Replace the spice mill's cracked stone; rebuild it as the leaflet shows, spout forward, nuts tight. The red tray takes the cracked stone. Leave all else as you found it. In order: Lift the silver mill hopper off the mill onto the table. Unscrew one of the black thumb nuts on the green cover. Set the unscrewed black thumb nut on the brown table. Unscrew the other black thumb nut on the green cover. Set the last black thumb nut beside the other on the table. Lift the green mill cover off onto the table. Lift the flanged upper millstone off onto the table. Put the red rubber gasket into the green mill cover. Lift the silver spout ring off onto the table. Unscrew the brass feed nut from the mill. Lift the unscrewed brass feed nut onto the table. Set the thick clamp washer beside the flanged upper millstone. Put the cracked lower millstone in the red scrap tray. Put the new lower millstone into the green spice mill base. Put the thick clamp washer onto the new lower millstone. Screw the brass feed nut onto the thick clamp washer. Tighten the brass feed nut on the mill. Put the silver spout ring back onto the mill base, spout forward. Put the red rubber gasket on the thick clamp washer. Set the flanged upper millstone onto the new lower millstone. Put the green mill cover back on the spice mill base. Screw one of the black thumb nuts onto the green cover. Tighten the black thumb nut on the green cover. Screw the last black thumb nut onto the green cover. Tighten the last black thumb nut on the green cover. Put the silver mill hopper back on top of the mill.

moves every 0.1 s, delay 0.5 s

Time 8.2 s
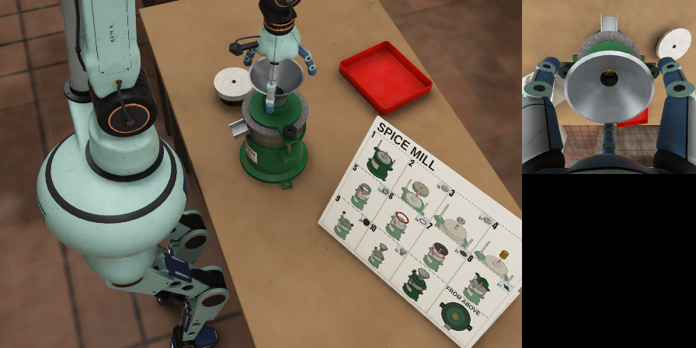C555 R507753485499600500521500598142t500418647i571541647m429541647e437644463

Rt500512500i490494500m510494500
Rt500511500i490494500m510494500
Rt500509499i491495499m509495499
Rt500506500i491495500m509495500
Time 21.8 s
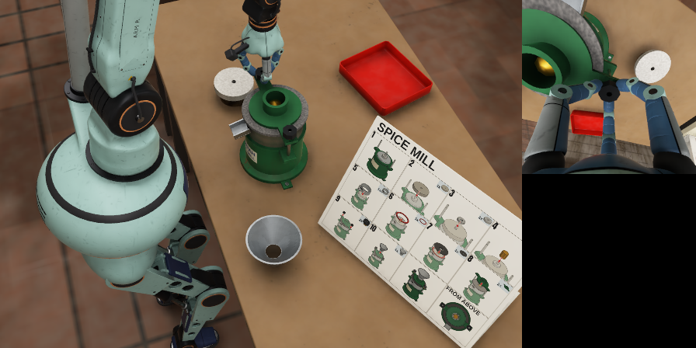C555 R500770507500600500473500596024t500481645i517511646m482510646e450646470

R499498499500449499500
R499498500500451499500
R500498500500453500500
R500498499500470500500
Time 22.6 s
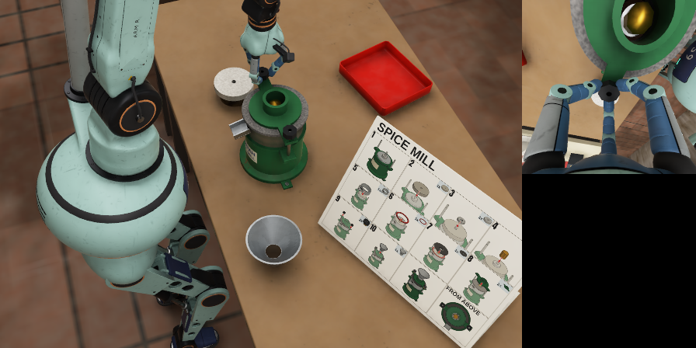C555 R499770508500600500402500478024t500480645i517510646m482510646e449646470

R500498499500501500500t500507497i491494496m509495496
Rt500499500i501500500m499500500
R500498500500502500500t500497500i503502500m498501500
R500499500500506500500t500496500i504503500m496502500
R500499500500522500500
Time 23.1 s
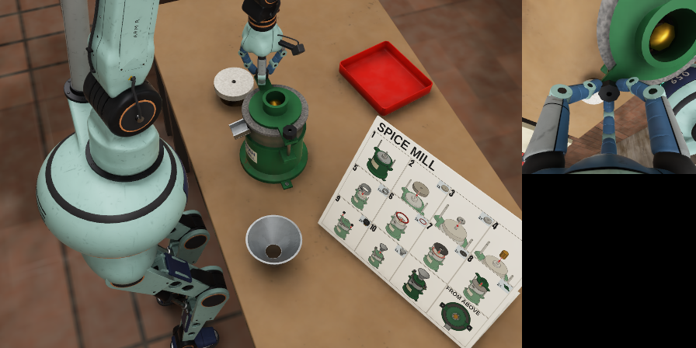C555 R499770508500600500412500453024t500480645i517510646m482510646e450646470

R500500500500541500500m497502500
R501500500500551500500t500499500i502501500
R501500500500554500500t500498500
R501500500500553500500
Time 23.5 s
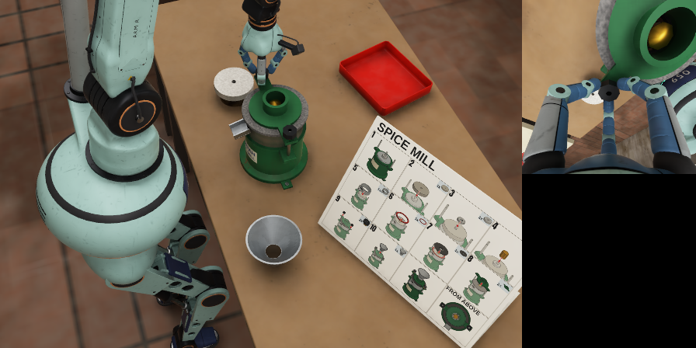C555 R499769508500600500410500456030t500477646i520511646m480511647e449646470

R500500500500554500500m500501500
R500500499500555500500t500499501i501500500
R500500499500555500500
R501500499500555500500
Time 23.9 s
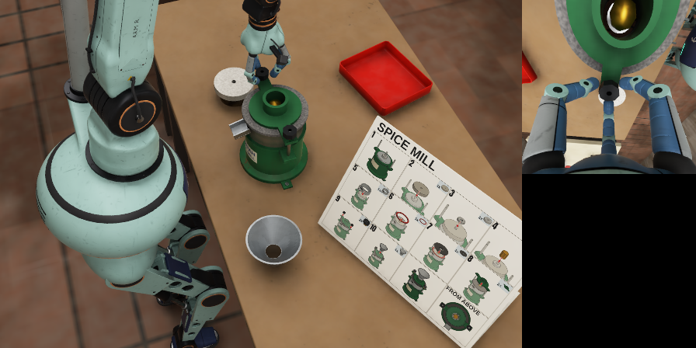C555 R500769507500600500401500517036t500475646i522513646m477513647e449646470

R500500500500554500500
R500500500500553500500
R500500499500554500500
R500500499501554500500
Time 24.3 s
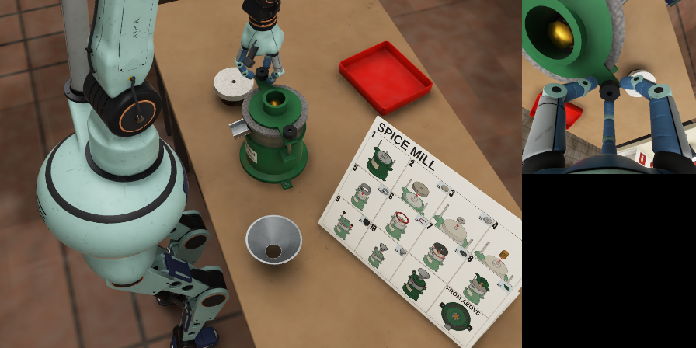C555 R500769507500600500445500584038t500473647i523514646m477514647e449646470

R500500499501554500500
R499500500500555501500
R499500500500555501500
R500500500500554500500
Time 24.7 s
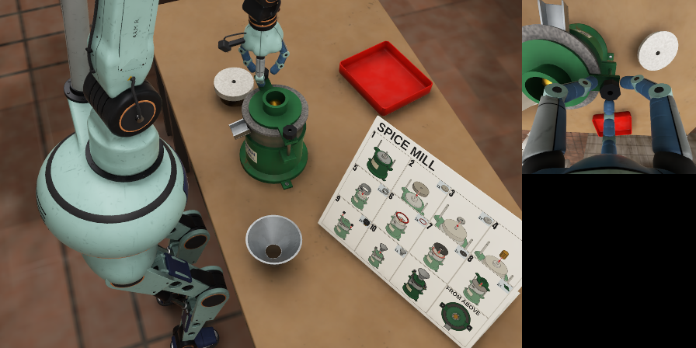C555 R500769507501600499525500597039t500472647i524514647m477514647e449646470

R499500500500554500500
R499500500500554500500
R499500500500553500500
R500500500500554500500
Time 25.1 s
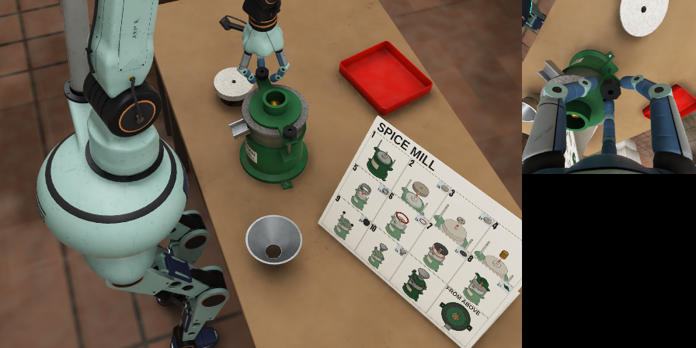C555 R500769507500600500588500547039t500472647i524514647m477514647e449646470

R500500500500554500500
R499500501500554500500
R499500501500554500500
R500500501500554500500
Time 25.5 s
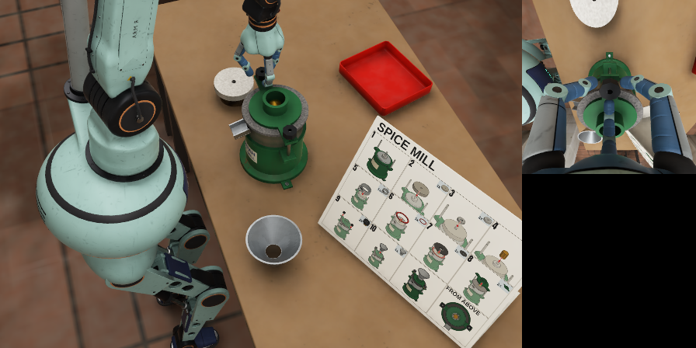C555 R499769507500600500594500467039t500472647i524514647m477514647e449646470

R500500500500554500500
R500500500500554500500
R500500501500551500500
R500500501500532500500
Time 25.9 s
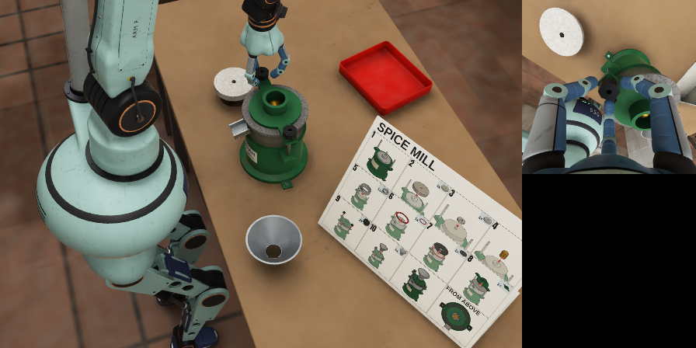C555 R499769507500600500540500408039t500472647i524514647m477514647e449646470

hold
hold
R500500500500500500500
hold
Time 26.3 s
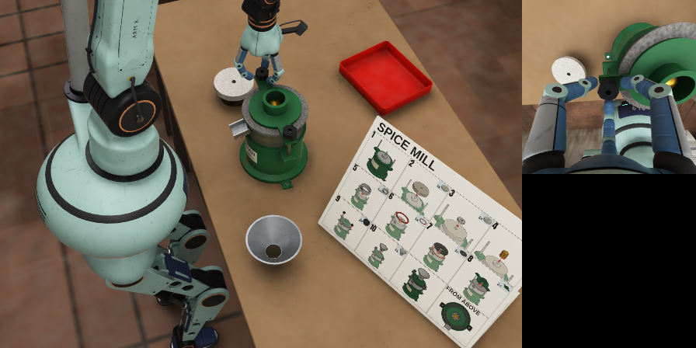C555 R499769507500600500460500408039t500472647i524514647m477514647e449646470

Rt500506500i496498500m504497500
R500500500500499500500
R500500500500498500500t500506500i496498500m504497500
Rt500501500i496498500m505497500
R500500499500498500500t500500499i496498500
Rt500503499i499500500m501500500
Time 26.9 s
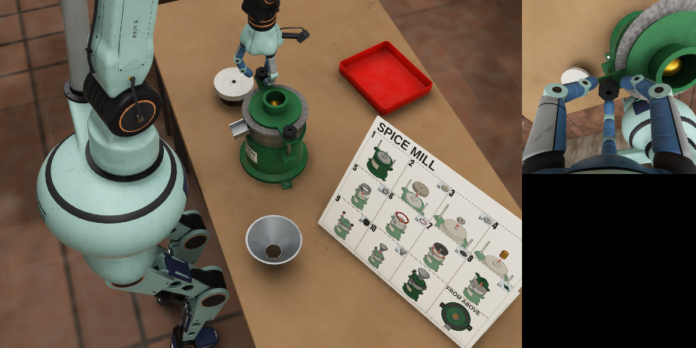C555 R499769507500600500444500417039t500473647i524513647m477514647e449646470

R500500500500495500500t500512496i490494495m510495495
R500500500500478500500t500520492i481489489m520489488
R499500499500460500500t500524488i475485483m526486482
R499500498500451500500i476484484
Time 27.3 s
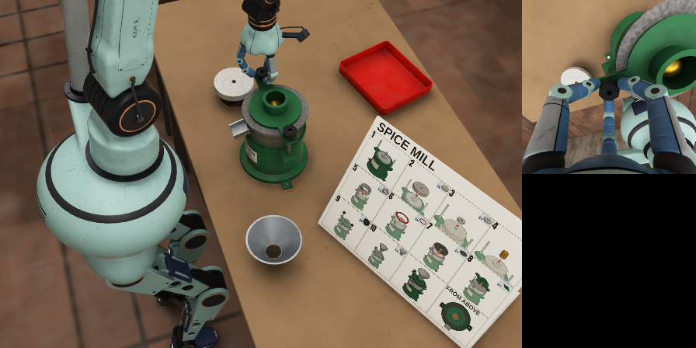C555 R499769508500600500446500416029t500477647i520511647m482510647e449646470

R500499498500447500500m525487484
R500499498500445500500m525488485
R500499498500446499500
R500499498500446499500
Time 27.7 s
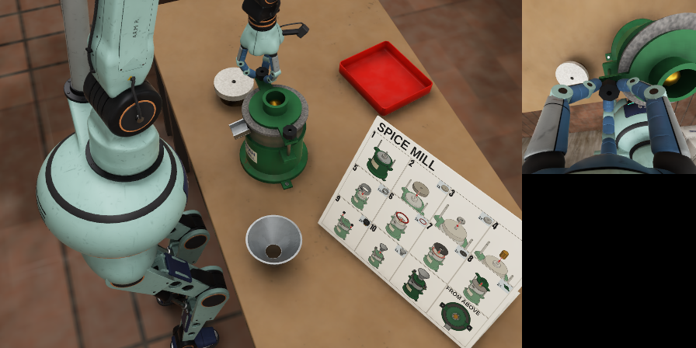C555 R499769508500600500467500406025t500479647i517511646m483509646e449646470

R500499498499445500500
R500499498499445500500
R500499499500445500500
R501499499500445500500
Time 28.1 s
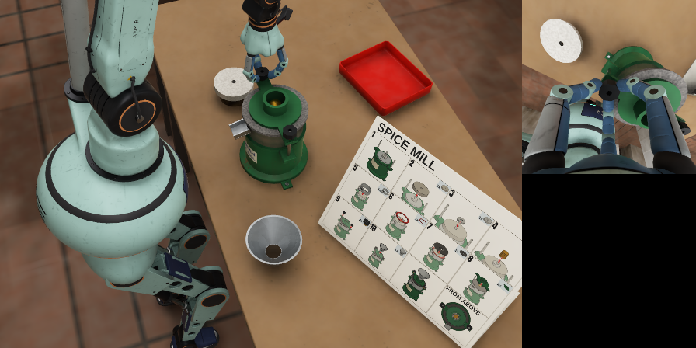C555 R499769507500600500545501411024t500480647i517511646m483508646e449646470

R501499499500445500500
R501499499500445500500
R501499499500445500500t500521489i476483484m525488484
R501499499500445499500
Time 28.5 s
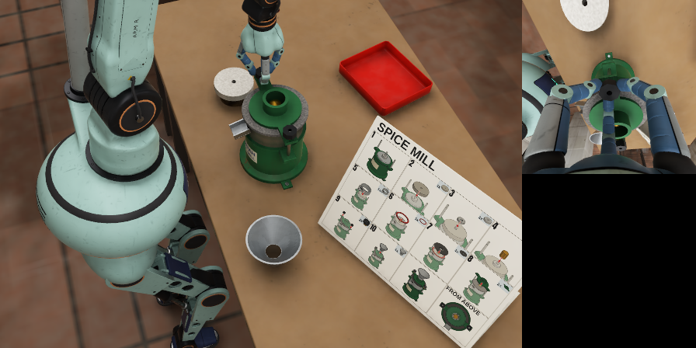C555 R499769507500600500596500472024t500480646i518511646m484509646e449646470

R501499499500446499500
R501499500500445500500
R501499500500445500500
R500499500500445499500
